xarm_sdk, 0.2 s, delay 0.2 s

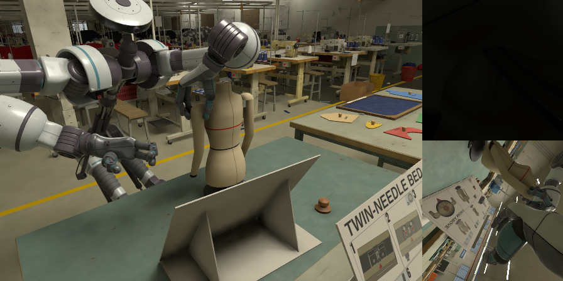R 600 -421 264, 91 -42 3, 42 91 0, 71, tips 22 12 153, 30 103 154, 6 103 154. L 621 -161 333, -1 1 -100, 99 10 -1, 33, tips 22 -30 153, 30 -85 155, 5 -82 154. Base. Camera 1141 -865 593, -52 77 -38, 84 54 -3
right.set_servo_cartesian([599.7, -420.9, 264.2, 0.8, 88.1, -23.9])
right.set_gripper_position(505)
right.move_thumb(21.7, 12.2, 153.1)
right.move_index(29.6, 103.3, 154.2)
right.move_middle(6.0, 103.3, 154.3)
left.set_servo_cartesian([620.6, -161.0, 333.3, -179.2, -0.4, 95.8])
left.set_gripper_position(234)
left.move_thumb(21.6, -30.0, 153.2)
left.move_index(29.9, -84.6, 154.5)
left.move_middle(5.4, -81.5, 154.4)
base.move(0.0, 0.0, 0.0)

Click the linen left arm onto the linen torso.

right.set_servo_cartesian([600.7, -421.7, 264.0, 0.2, 88.1, -24.5])
right.set_gripper_position(504)
right.move_thumb(21.9, 12.1, 153.1)
right.move_index(29.5, 103.5, 154.2)
right.move_middle(6.0, 103.5, 154.3)
left.set_servo_cartesian([621.3, -159.9, 320.7, -179.0, -0.5, 95.8])
left.set_gripper_position(128)
left.move_thumb(25.8, -64.8, 142.2)
left.move_index(29.2, -62.5, 148.0)
left.move_middle(5.9, -70.0, 150.4)
base.move(-0.1, 0.1, 0.0)
